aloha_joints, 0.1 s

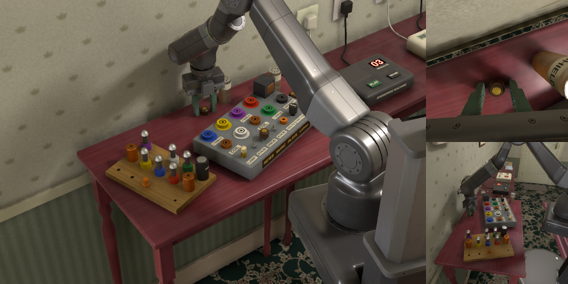R joints -25 64 66 0 50 21, 639 199 816, 0 0 -100, 7 -100 0, 39. Torso joints 494. Camera -954 607 2025, 75 -20 -63, -28 -96 -3
[-0.437, 1.110, 1.160, -0.001, 0.869, 0.363, 0.36, 0.494]

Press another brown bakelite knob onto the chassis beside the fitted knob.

[-0.438, 1.111, 1.161, -0.002, 0.868, 0.364, 0.15, 0.494]
